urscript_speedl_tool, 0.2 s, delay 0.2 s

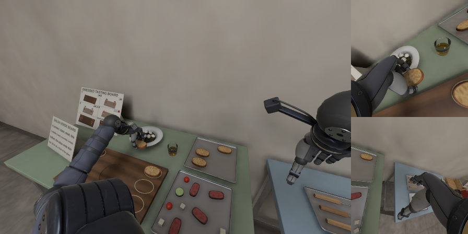R 317 290 241, 0 100 0, 78 0 63, 96, tips 15 -12 123, 21 106 124, 4 106 125, -13 107 122, -28 104 102. L -200 517 589, 13 99 -5, -35 0 -93, 31, tips 15 -15 124, 15 -77 125, 6 -45 63, -10 -42 57, -22 -41 52. Base. Camera 618, 0 51 86, 100 0 0

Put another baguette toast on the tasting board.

speedl(in_tool([0.000, 0.000, 0.000, 0.00, 0.00, 0.00]), a=5) # right
rq_move(0) # right
set_thumb([0.000, 0.000, 0.000]) # right
set_index([0.000, 0.000, 0.000]) # right
set_middle([0.000, 0.000, 0.000]) # right
set_ring([0.000, 0.000, 0.000]) # right
set_little([0.000, 0.000, 0.000]) # right
speedl(in_tool([-0.241, 0.162, -0.030, 0.00, 0.00, 0.00]), a=5) # left
rq_move(212) # left
set_thumb([0.000, 0.000, 0.000]) # left
set_index([0.000, 0.000, 0.000]) # left
set_middle([0.000, 0.000, 0.000]) # left
set_ring([0.000, 0.000, 0.000]) # left
set_little([0.000, 0.000, 0.000]) # left
set_base([0.000, 0.000, 0.00])
